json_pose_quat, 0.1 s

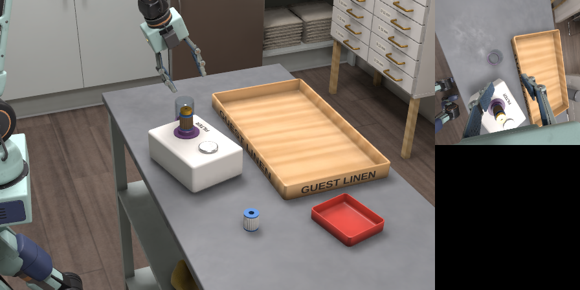R 516 187 188, 36 13 -92, 92 11 37, 74. Base. Camera 191 -1383 974, 21 82 -53, 97 -25 0
{"arm": {"position": [0.516, 0.187, 0.188], "rotation": [0.093, 0.646, 0.738, 0.171], "gripper": 0.074}, "base": [0.000, 0.000, 0.000]}

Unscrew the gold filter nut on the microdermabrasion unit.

{"arm": {"position": [0.512, 0.168, 0.191], "rotation": [0.066, 0.758, 0.623, 0.181]}}
